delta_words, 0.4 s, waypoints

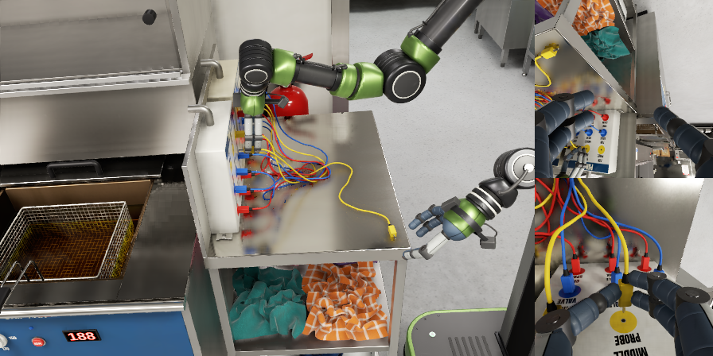R -100 697 1065, -11 98 -19, 12 -17 -98, 7, tips 0 -11 144, 12 13 146, -12 13 146. L 227 737 742, -62 73 30, -44 0 -90, 60, tips 0 39 145, 12 -38 147, -12 -38 147. Base. Camera 878, -5 60 80, 100 9 0

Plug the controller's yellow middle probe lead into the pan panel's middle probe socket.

R left 18 up 2 ccw 1 close 7t500517492i500484493m500485494 L right 0 tipaway 0 open 1t500501500i500500500m500499500 B500500500
